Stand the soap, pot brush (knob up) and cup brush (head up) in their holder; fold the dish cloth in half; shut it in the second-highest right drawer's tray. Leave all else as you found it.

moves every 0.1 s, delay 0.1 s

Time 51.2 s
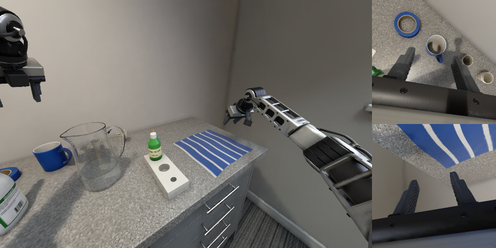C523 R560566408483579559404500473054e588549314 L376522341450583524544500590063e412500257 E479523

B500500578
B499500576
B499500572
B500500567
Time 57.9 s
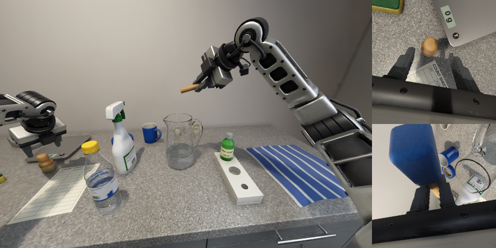C523 R506512365446560559533580450016e583531316 L370568345449583523542500591063e402517260 E479523

R466485470514480488500
R465486471515480488500
R463489472515480488500
R462492473515480489500
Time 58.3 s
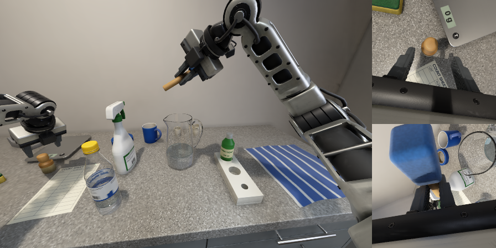C523 R492506352439558554559579482016e574525318 L370568345449583523542500591063e402517261 E479523

R462495474515480489500
R462497475515480488500
R460500477515481488500
R459503478515481488500
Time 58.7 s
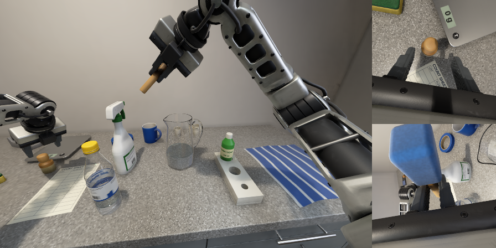C523 R475504340434557548572567519016e563520320 L370568345449583523542500591063e402517261 E479523

R459506480516480489500
R459508482516480490500
R459512485516481489500
R460515487517481488500
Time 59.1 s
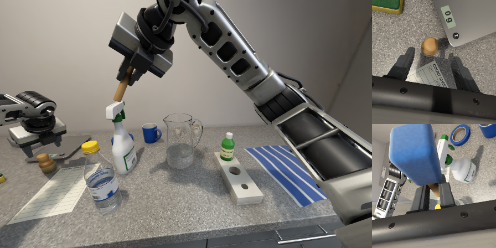C523 R457507332430558542571546554016e550518320 L370568345449583523542500591063e402517260 E479523

R460518489517481489500
R461519492516481489500
R463520493515483490500
R467518494514484492500
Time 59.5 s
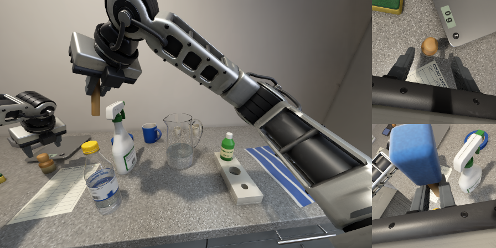C523 R440515328430561537557517580016e538518318 L370568345449583523542500591063e402517260 E479523

R475514496511487494500
R482510497508491495500
R490506498504495497500
R497502499
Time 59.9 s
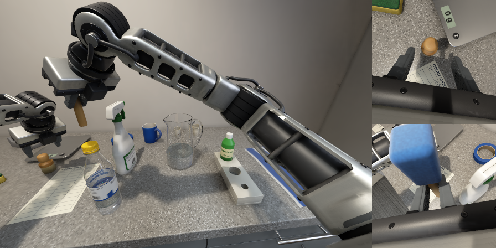C523 R429521325429562534543500590016e532519317 L370568345449583523542500591063e402517260 E479523

hold
hold
hold
hold
L492509500501499500500
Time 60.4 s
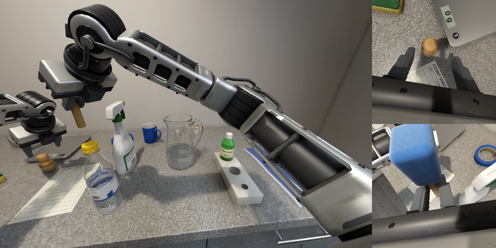C523 R429521326429562533542500591016e532519317 L370568345449583523542500591063e402517260 E479523

L484519501
L481524502
L484523504500500501500
L489518505
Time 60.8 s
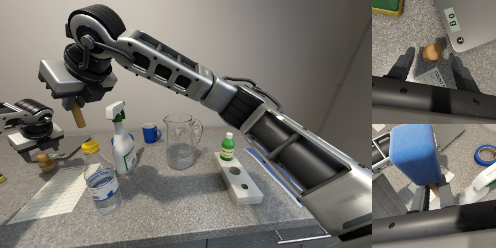C523 R429521326429562533542500591016e532519317 L364576345449583523541500591063e401523262 E479523

L493512504
L496505501
L499501500
hold
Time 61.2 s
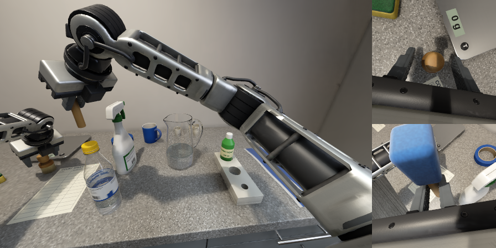C523 R429521326429562533542500591016e532519317 L361580347449583523541500591063e402526264 E479523

L500500500500500500460
L500500500500500500460
L500500500500500500460
L500500500500500500472
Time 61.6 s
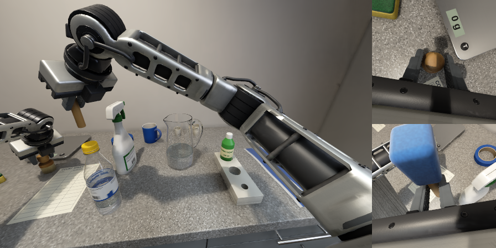C523 R429521326429562533542500591016e532519317 L361580347449583523541500591028e402525264 E479523

hold
hold
L500488500
L501475499
L507468492500503500500
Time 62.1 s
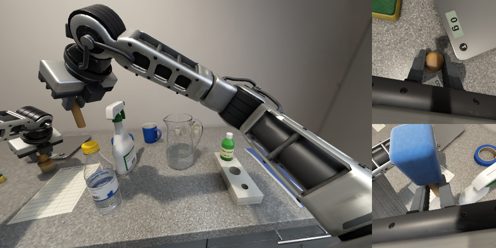C523 R429521326429562533542500591016e532519317 L361575347448582523541500591027e402523263 E479523

L514470483500507500500
L520475473500510500500
L525481467499513499500
L528484464499515499500
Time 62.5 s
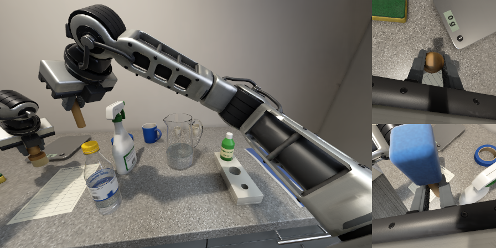C523 R429521326429562533542500591016e532519317 L369564336452582530554500584027e393512248 E479523

L529485463499515499500
L529485463500514500500e485489458
L528485464500514500500
L526487467499513499500
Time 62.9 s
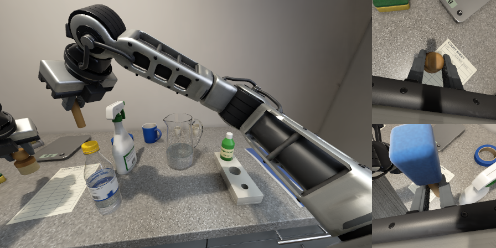C523 R429521326429562533542500591016e532519317 L382557321460582541571500571027e385507229 E479523

L523488472499511499500
L518491478499509500500
L513494484499507500500
L507497492
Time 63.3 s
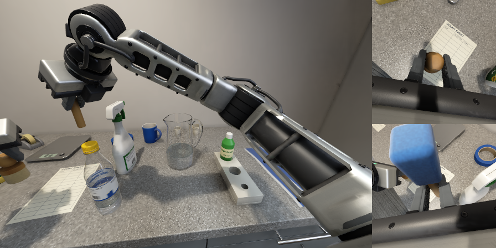C523 R429521326429562533542500591016e532519317 L390553311466583545580500560027e382508219 E479523

L502499497
hold
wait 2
B499500503
B497500510
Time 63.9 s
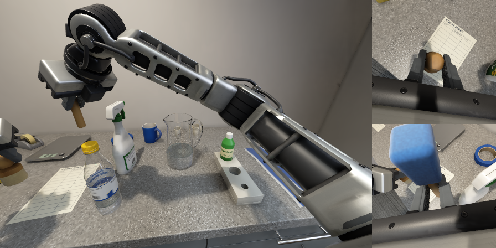C523 R429521326429562533542500591016e532519317 L390552310467583545580500560027e382508218 E479523

B495500518
B493500525
R499500499 L499500499 B491500531
B489499538
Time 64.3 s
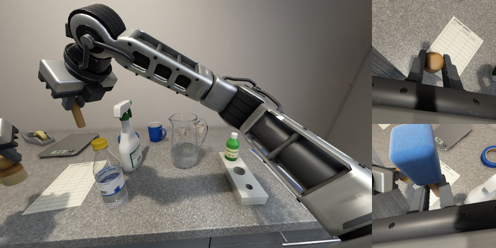C523 R429521326429562533542500591016e531519317 L390553310467583545580500560027e383508216 E479523

B487499545
B485499551
B484500556
B483499561
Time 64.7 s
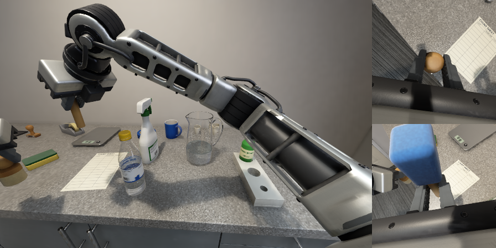C523 R429521325429562533542500591016e532519317 L390553310467583545580500560027e382508218 E479523

B481499566
R500500499 L500499499 B479499570
B479499574
B478498578
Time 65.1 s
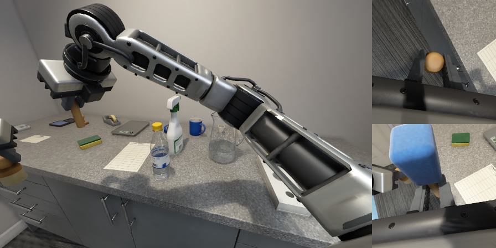C523 R429521325429562533542500591016e529519316 L390552310467583545580500560027e383508213 E479523

B477498580
L500500500 B476498582
R500499499 B476498583
B476498584
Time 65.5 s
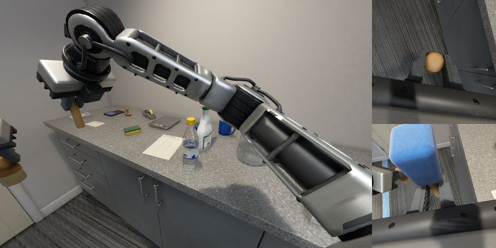C523 R429521325429562533542500591016e529519316 L390552310467583545580500560027e383509212 E479523

B476498584
B477498583
B477498582
B477498580
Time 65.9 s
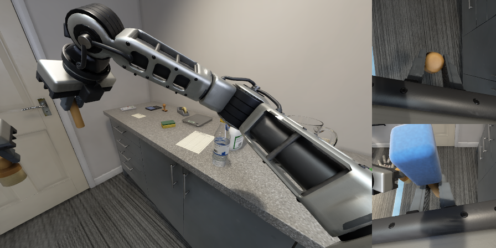C523 R429521325429562534542500591016e529519316 L390553310467583545580500560027e383509213 E479523

B477499578
B479499575
B480499571
B481499567
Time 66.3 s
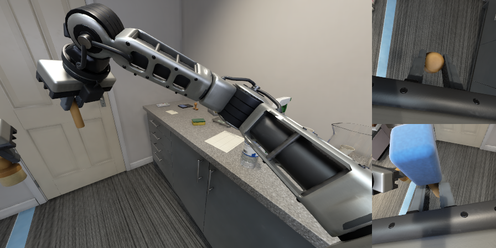C523 R429521325429562534542500591016e530519317 L390553310467583545580500560027e383509213 E479523

R501500501 B482499563
B483499558
R501500501 L501500501 B485499552
B487499545
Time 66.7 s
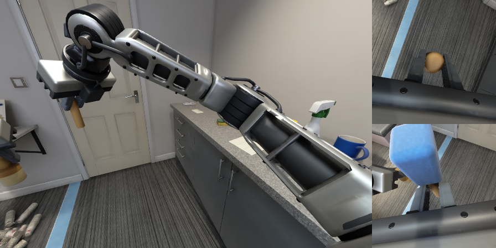C523 R429521325429562534542500591016e530519317 L390553310467583545580500560027e383508215 E479523

B489499539
B491500533
B493500526
B494500519
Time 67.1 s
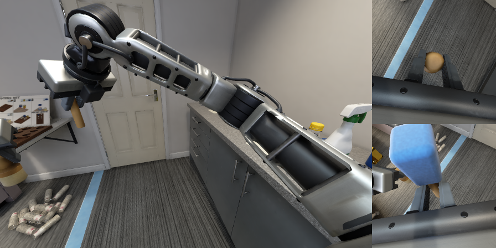C523 R429521325429562534542500591016e531519317 L390552310467583545580500560027e382508217 E479523

R501500501 L501500501 B496500512
R502500501
hold
hold
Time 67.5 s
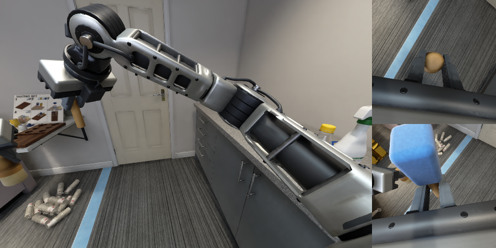C523 R429521326429562534542500591016e532519317 L390552310467583545580500560027e382508218 E479523

hold
hold
B498500498
B493500491
